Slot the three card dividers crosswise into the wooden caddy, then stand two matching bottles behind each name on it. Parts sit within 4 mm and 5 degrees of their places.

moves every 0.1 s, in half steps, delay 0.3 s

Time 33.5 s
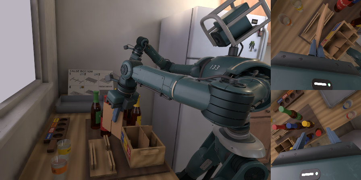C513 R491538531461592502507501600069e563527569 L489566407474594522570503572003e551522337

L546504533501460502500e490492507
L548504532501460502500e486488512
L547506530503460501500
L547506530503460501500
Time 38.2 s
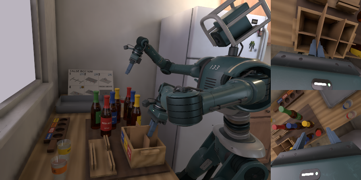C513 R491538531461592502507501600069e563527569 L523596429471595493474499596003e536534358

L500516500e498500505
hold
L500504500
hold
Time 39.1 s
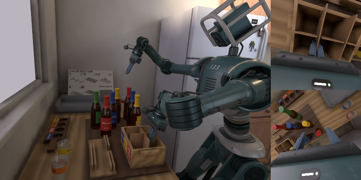C513 R491538531461592502507501600069e563527569 L523601429470595492474500596006e536536358

L500486500500500500503
L500468500
L500440500500500500507
L499412498
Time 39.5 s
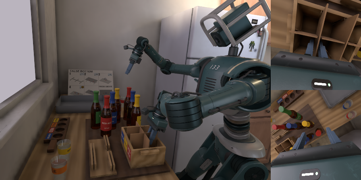C513 R491538531461592502507501600069e563527569 L523599429470595492474500596020e536536358

L496402484500502500504
L492410457498504501500
L487424430499504503500
Re500498500 L482438412499506503500e566464417
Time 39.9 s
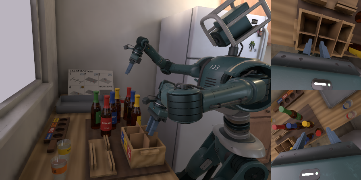C513 R491538532461592502507501600069e563527569 L523584427470595493474499597031e537528356

L480450404499508503500e578472415
L480452400499508503500
L480450400499508503500
L482452404498508501500
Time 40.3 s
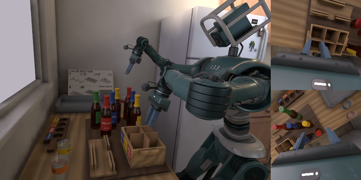C513 R491538531461592502507501600069e563527569 L519570411469595494478499598031e549521340

L480452404498508501500
L480452404497506504500
L484458416497506504500
L489470438
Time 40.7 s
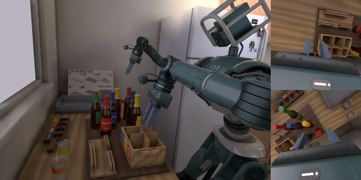C513 R491538531461592502507501600069e563527569 L515559388467594496485499599031e567519327

L492482462500504500500
hold
L498498496
hold
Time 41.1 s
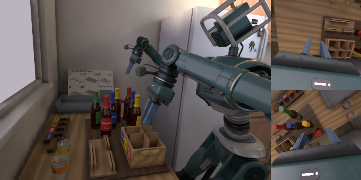C513 R491538531461592502507501600069e563527569 L513553377466594496488500599031e577520322

hold
B500499504
B501496516
B502492534
B503488550
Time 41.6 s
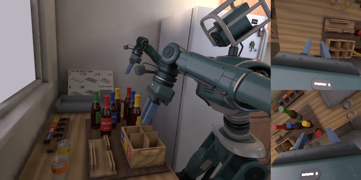C513 R490538531461592502506501600069e563527569 L513553376466594496487500599031e578520322

B504486561
B504484567
B504484569
B504485563
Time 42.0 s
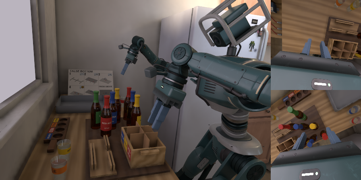C513 R481538518461592497494501600069e547527565 L522553367467594492475500597031e594520322

B504488553
L500500500 B503491539
B501496520
hold
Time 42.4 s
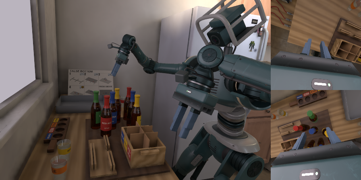C513 R469538498463592490476501597069e526527556 L538553357469594486458499591031e617520325

hold
hold
hold
hold
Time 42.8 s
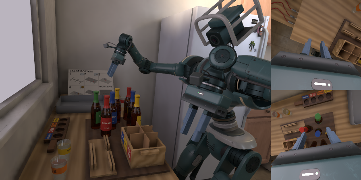C513 R468538493463592489472500596069e522527554 L541553355469594485455499589031e621520326

R501502497
R499510485e499496498
R497522468501498497494e493488490
R495536446501496497500 Le500502500
R494548431501494497493
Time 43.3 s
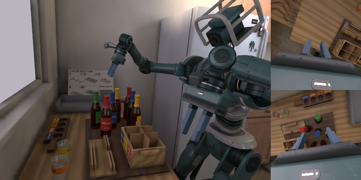C513 R468538493463592489472501596069e522527553 L541553355470594485455500589031e621519326

R494550422500494496500
R496554426502494495500
R495540442
R495528460502496499500
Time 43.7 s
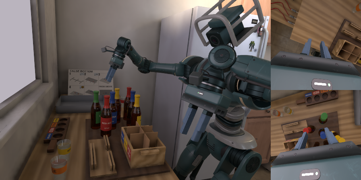C513 R466548479466593488469501595057e518527546 L541553355470594485455500589031e621520326

R499514480
R501506493499500498497
R500500500500500500497
hold
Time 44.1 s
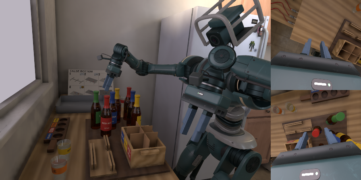C513 R465554470468594488466500594057e516529539 L541553355470594485455500589031e621520326

hold
hold
hold
hold
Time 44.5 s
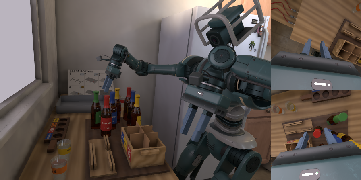C513 R465554470468594489466500594054e516529539 L541553355470594485455500589031e621520326

hold
R500520500
R499544498498500501493
R499566498
R499574498500500500493
R500568500
R500550500
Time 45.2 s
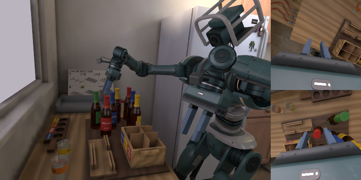C513 R465562470467594488466500594047e517533540 L541553355470594485455500589031e621520326

R500528500
hold
hold
R500498500500500500460
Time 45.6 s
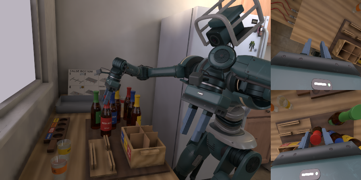C513 R465572470467594488466500594042e518538541 L541553355470594485455500589031e621520326

R500498500500500500460
R500500500500500500460
R500500500
hold
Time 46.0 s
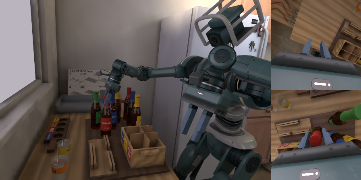C513 R465573470467594488466500594032e518538541 L541553355470594485455500589031e621520326

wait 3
R500478500
R500454500
R500416500
R502394499
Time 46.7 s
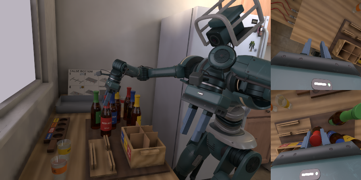C513 R466573470468594488466500594030e518538541 L541553355470594485455500589031e621520326

R504382495498498501500
R510388488498496501500
R527400468498490501500
R542414447500486500500e492444466
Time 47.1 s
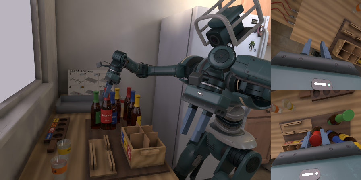C513 R466553470468594488466500594030e516529538 L541553355470594485455500589031e621520326

R558444428500480500500e493446463 Le503500501
R566470417500476500500e495454460
R572490412500474500500e495476455
R573490409498474501500
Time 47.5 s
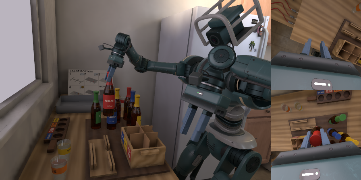C513 R473536460469594485457501590030e514518531 L541553355469594485455500589031e621519326

R572494412500474500500
R572492412500474500500
R572492412500476500500
R572494412500476500500
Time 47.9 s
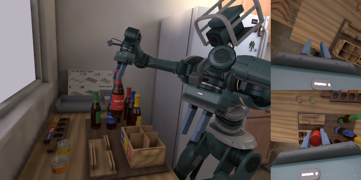C513 R486535443472594480443501582030e512514520 L541553355470594485455500589031e621520326

R570500413500474500500
R563508421498476501500
R544522446498484501500
R521532476500492500500
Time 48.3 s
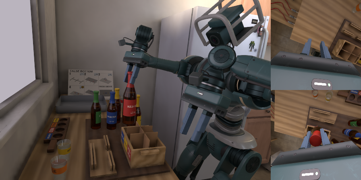C513 R501534424476594476429500570030e513512505 L541553355470594485455500589031e621520326

R506524495
hold
hold
hold
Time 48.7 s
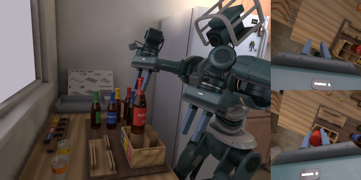C513 R508540415479594473422501563030e513515500 L541553355470594485455500589031e621520326

hold
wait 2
R505506502
R512520501
R510534502502500499500
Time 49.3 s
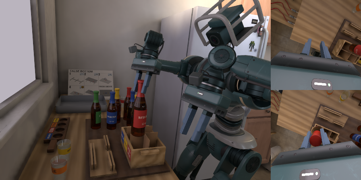C513 R508540415479594473422501563030e513515500 L541553355470594485455500589031e621520326

R504542500
R500548500
R500554500
R501562502
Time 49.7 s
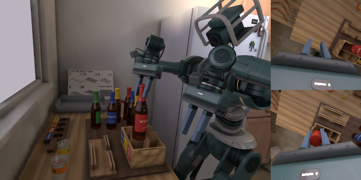C513 R510548414479594473422500563030e513518501 L541553355470594485455500589031e621520326

R501568502
R501568502
R500556500
R503542501
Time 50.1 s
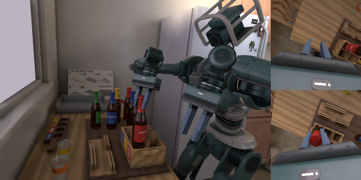C513 R510560415479594473422500563030e512525502 L541553355470594485455500589031e621520326

R501524502
R501510502
R500500500
hold
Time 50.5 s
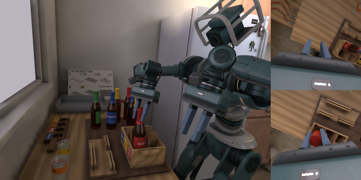C513 R510570415479594473422501562030e513531503 L541553355470594485455500589031e621520326

hold
hold
R500498500500500500511
hold
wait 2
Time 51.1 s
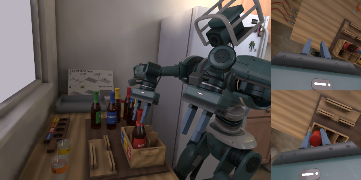C513 R510570414479594473422501563032e513531503 L541553355470594485455500589031e621520326

R501498502
R501482502
R500458500500500500507
R500428500
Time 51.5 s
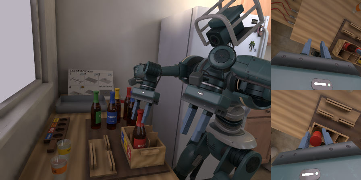C513 R510570415479594473422501562041e513531503 L541553355470594485455500589031e621520326

R499410507500502500508
R494420537500510500500
R489446571499520498500
R484476596501526497500
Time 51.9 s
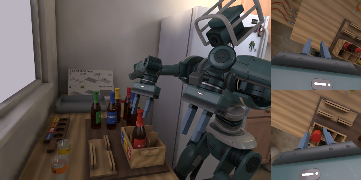C513 R510557415479594473422500563050e512524503 L541553355470594485455500589031e621520326

R482494606502528499500
R484506609502528499500
R483508612502530499500
R483508612502530499500
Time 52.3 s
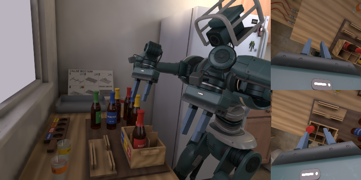C513 R507550433475594477434501575050e512521517 L541553355470594485455500589031e621520326

R480506611502530499500
R482504610501528497500
R484504609501528497503
R483506612502530499500
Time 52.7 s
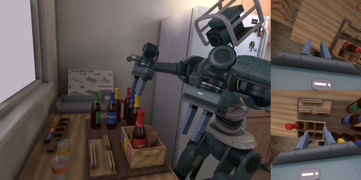C513 R504551453472594482449501586050e515523537 L541553355470594485455499589031e621520326

R482506610502530499500
R482506610502530499500
R484506609502528499500
R484506609502528499500
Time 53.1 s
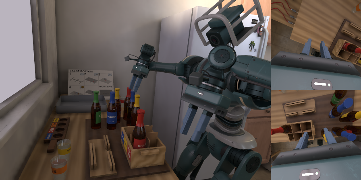C513 R500552479469595489471501596053e524525556 L541553355470594485455499589031e621520326

R484504609502528499500
R484504609500530500500
R484504609500530500500
R483504607502530499500
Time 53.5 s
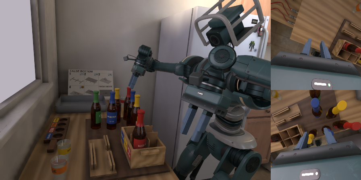C513 R497553502468595496491501600053e537525572 L541553355470594485455499589031e621520326

R484504600502526499500
R487504581502520499500
R493504557500514500500
R497502529500508500500
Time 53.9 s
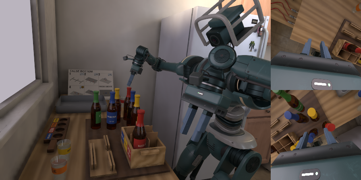C513 R494554522469595502510501600053e552524582 L541553355470594485455500589031e621520326

R498500510
hold
hold
hold
